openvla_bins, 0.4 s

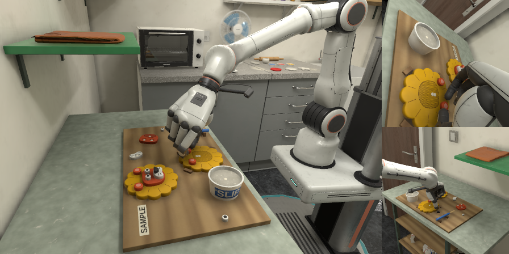R -13 74 700, -27 83 49, -40 37 -84, 11, tips 24 43 155, 25 90 157, 9 61 103, -14 58 89, -30 54 82. Base. Camera 391, 4 -90 -43

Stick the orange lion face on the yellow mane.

127 125 127 128 128 128 21 128 128 128 128 128 128 128 129 129 128 127 131 128 129 130 128 128 128
